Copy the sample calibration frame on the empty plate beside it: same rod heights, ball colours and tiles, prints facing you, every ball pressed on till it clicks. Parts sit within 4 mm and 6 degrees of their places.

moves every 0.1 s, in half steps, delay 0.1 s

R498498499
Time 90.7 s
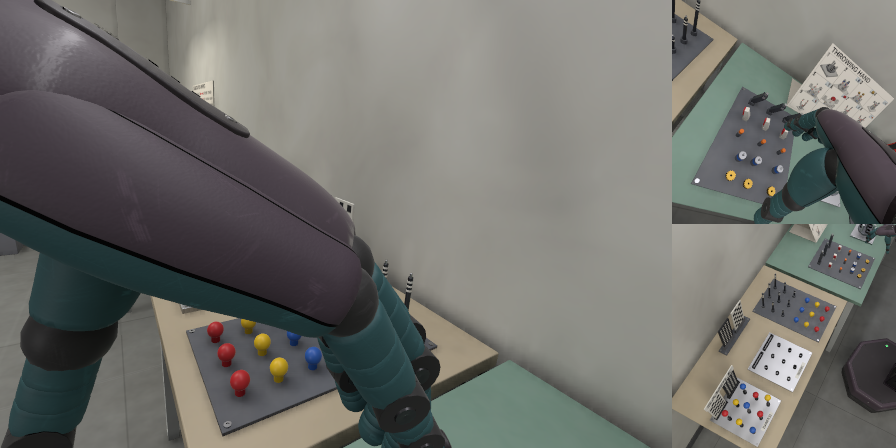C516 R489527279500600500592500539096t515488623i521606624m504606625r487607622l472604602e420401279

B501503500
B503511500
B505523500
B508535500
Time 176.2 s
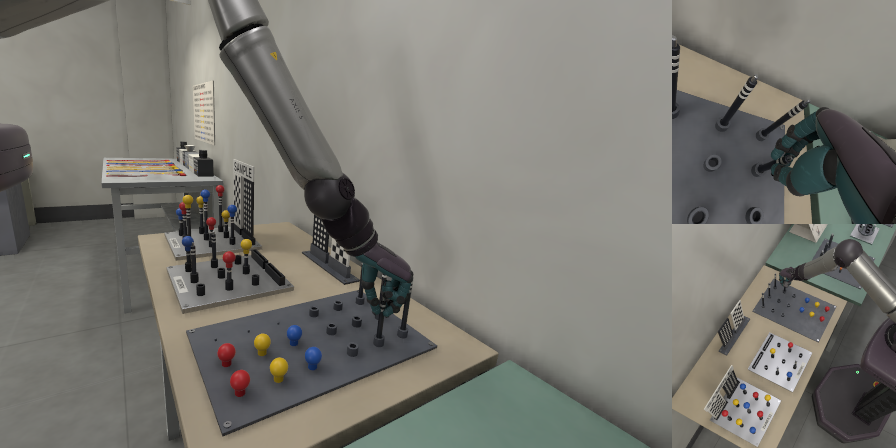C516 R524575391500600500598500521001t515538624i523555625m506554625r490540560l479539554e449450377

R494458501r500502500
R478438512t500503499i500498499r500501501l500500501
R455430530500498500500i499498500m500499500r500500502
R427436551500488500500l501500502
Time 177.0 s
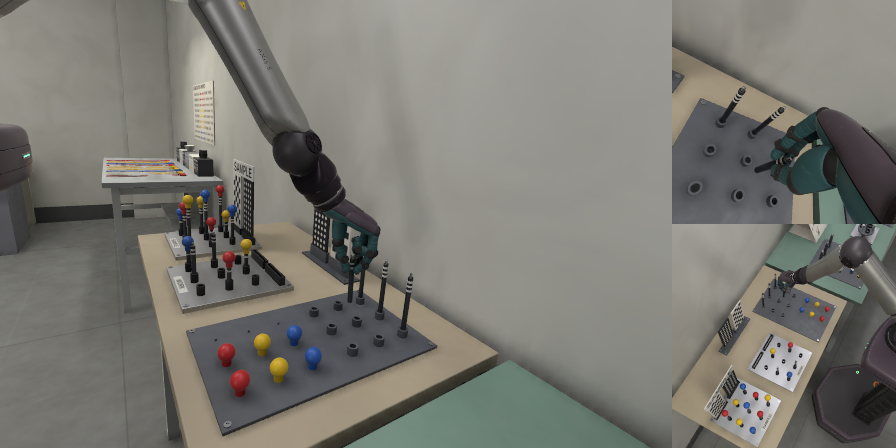C516 R505559404501600500594499535002t515538625i524555625m506555626r490541562l479540556e435432385

R390476577501466503500r500499501
R391480575500466500500i499499500
R388484576500466500500
R388486576500466500500t500502500l500500501
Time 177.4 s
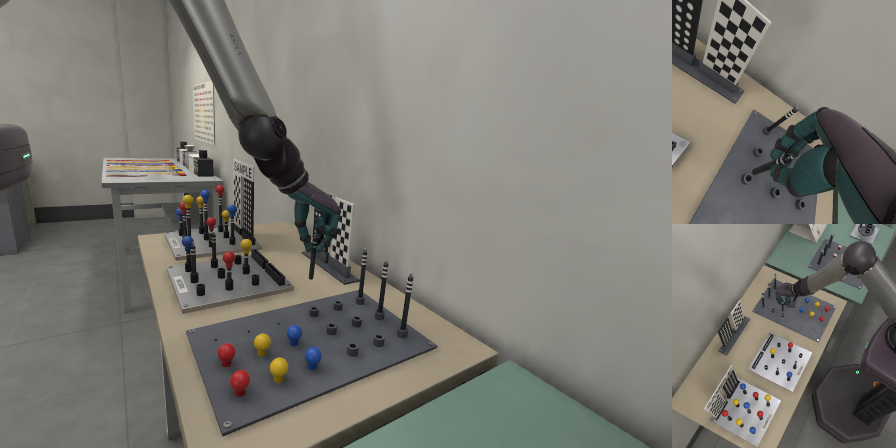C516 R486556418501600500585499553002t516537624i524556626m506555626r490540563l479540556e425426392

R388488576500466500500
R388492576500468500500
R391498575502468501500
R403506566501466503500
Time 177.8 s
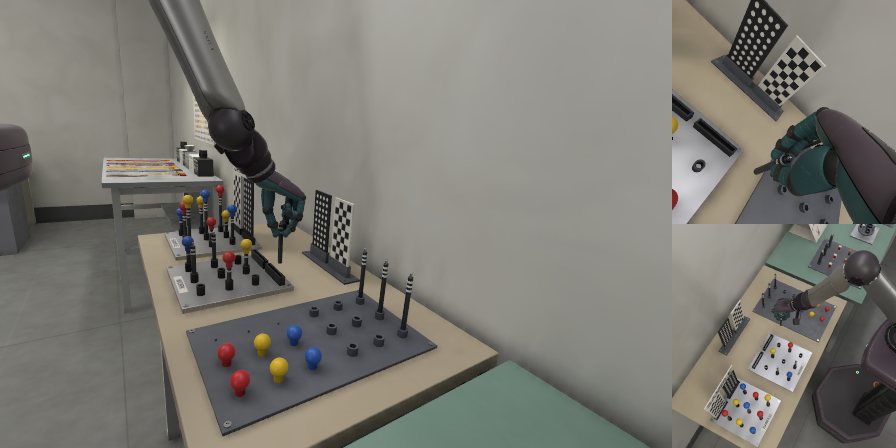C516 R467554431501600500573499569003t515537624i524556626m506555625r490540563l478540557e415422398

R421514554501468503500e479506525
R448520533500478500500e488514526
R470522517500488500500e492518528
R488516504e499514516
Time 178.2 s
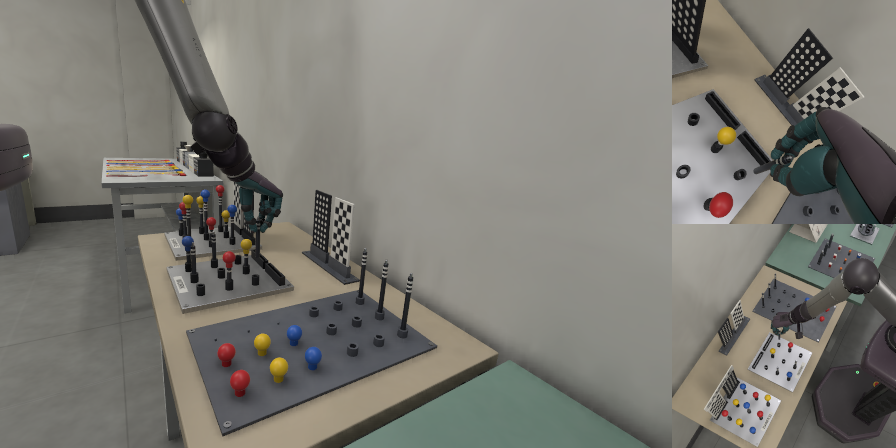C516 R457557439500600500562500579003t515537624i524556626m506555625r490540563l479540557e412424403

hold
hold
hold
R499516497
R498534499
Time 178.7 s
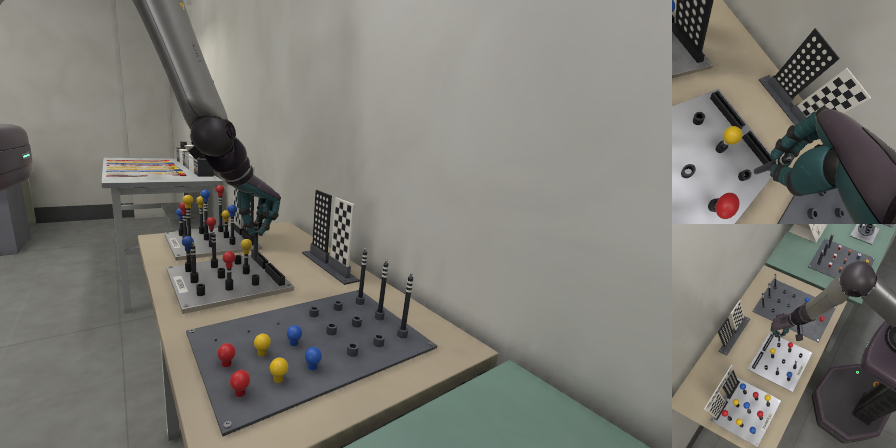C516 R456558439500600500561500579003t515537624i524556626m506555625r490540563l479540557e412425404

R498546499
R500546500
R499538497
R499532497
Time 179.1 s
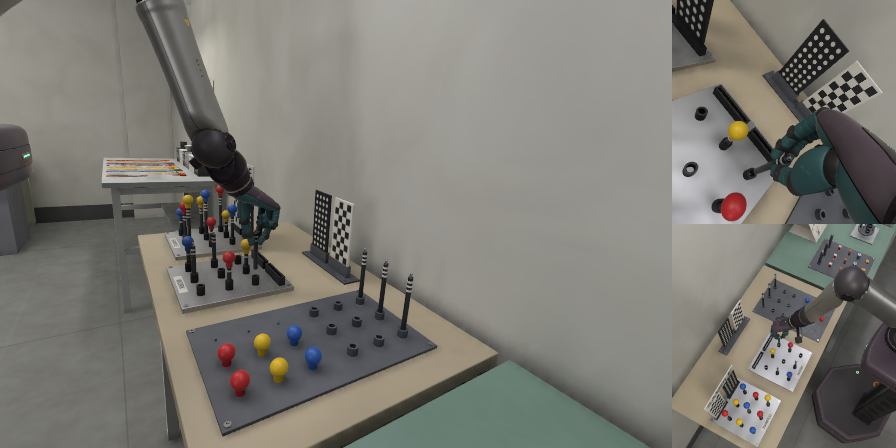C516 R456566440500600500561500579003t515537624i524556626m506555625r490540563l479540557e414432409

R498528496
R499530497
R499528497
R499522497
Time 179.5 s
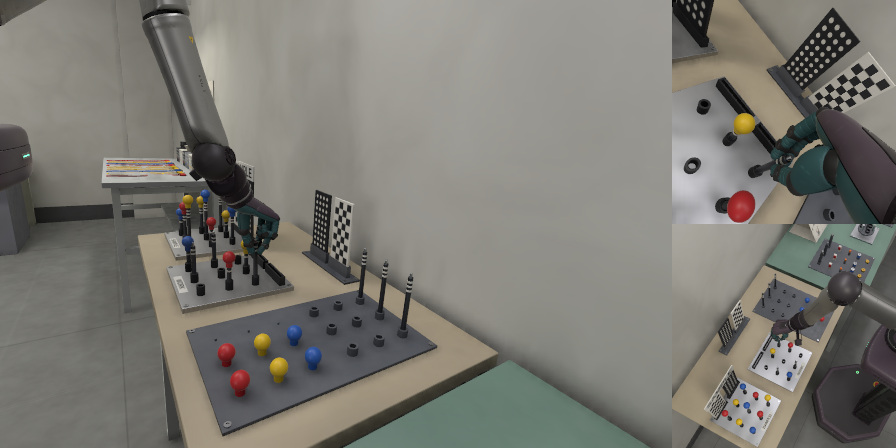C516 R456571440500600500561500579003t515537624i524556626m506555625r490540563l479540557e415437412

R499512497
hold
hold
hold
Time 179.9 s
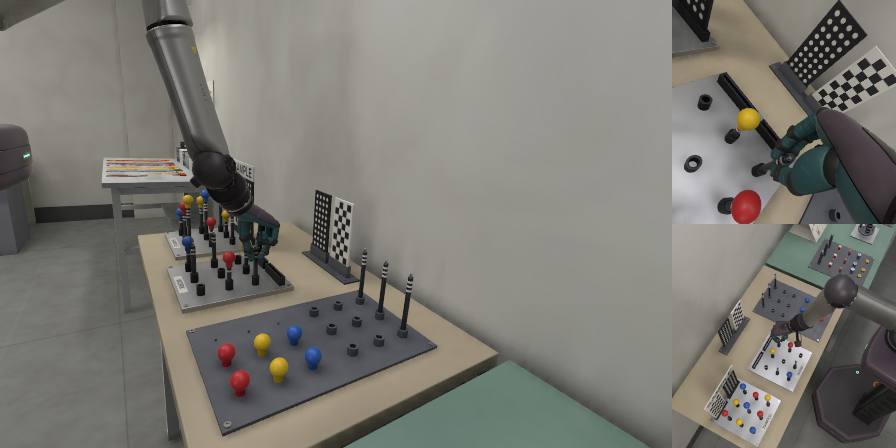C516 R456574440500600500561500579003t515537624i524556626m506555625r490540563l479540557e416438412

hold
Rt500501500i500499500m500499500
Rt500499500i500501500m500501500
Rt500497500i500504500m500504500
Rt500495500i500506500m500506500
Rt500492500i500508500m500509500r500500501l500500501
